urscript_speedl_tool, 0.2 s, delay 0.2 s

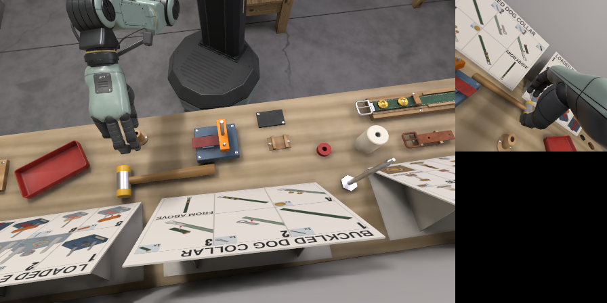R -238 576 255, 0 96 -30, 14 -29 -95, 56, tips 20 19 149, 31 94 150, 8 94 150, -14 48 79. Base. Camera 708, -1 94 34, 100 1 0

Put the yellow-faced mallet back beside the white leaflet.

speedl(in_tool([0.005, -0.001, 0.000, -0.05, -0.01, -0.01]), a=5)
rq_move(101)
set_thumb([0.000, 0.000, 0.000])
set_index([0.000, 0.000, 0.000])
set_middle([0.000, 0.000, 0.000])
set_ring([0.000, 0.000, 0.000])
set_base([0.000, 0.000, 0.00])
